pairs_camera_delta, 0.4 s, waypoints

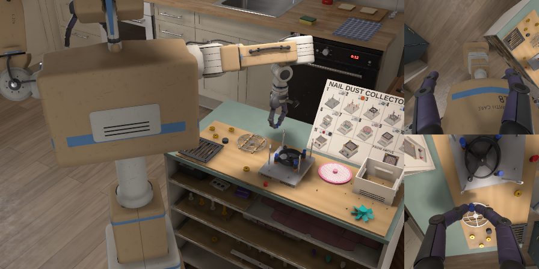R 299 -42 1822, 2 83 56, -73 40 -56, 9, tips 0 -13 145, 0 13 146. L -375 -315 1521, 2 83 56, 97 -14 18, 126, tips 0 75 146, 0 -74 147. Base. Camera 1148, -2 -83 -56

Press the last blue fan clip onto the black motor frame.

R: position x=+36 y=+31 z=-15 rotation rx=-0.1 ry=+5.2 rz=+3.7 grip=-9 thumb thumb_x=+0 thumb_y=+4 thumb_z=-1 index index_x=+0 index_y=-7 index_z=-2 | L: position x=+0 y=+0 z=+1 | base forward=+0 left=+0 turn_left=+0.0
